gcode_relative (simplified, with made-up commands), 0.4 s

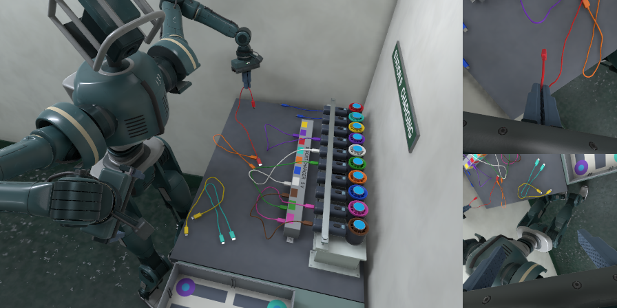R 355 -313 470, -28 52 -81, 14 -81 -57, 110. L 148 552 202, 16 -9 -98, -52 -85 -1, 2. Base. Camera 753 -563 1012, -38 61 -69, 85 52 -1

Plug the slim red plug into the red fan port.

T2 G91 G1 X22.1 Y60.6 Z15.1 A-0.3 B0.1 C18.4 S0.3
